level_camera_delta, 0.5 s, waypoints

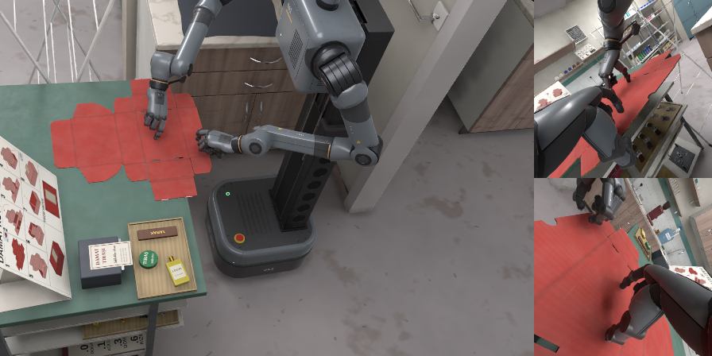R -90 1560 1314, -30 95 -12, 24 -5 -97, 51, tips 16 -1 123, 28 91 125, 6 44 75, -13 40 66. L 103 1574 1254, -37 92 11, 90 39 -22, 28, tips 17 -16 108, 27 -77 109, 6 -44 75, -13 -40 67. Base. Camera 1580, 16 79 59, 98 -20 0

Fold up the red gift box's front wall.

R499514502501500499499t502503501i500504499m500500500r500500500 L467494495499498497499t500501501i500500500m500500500r500500501 B500500500
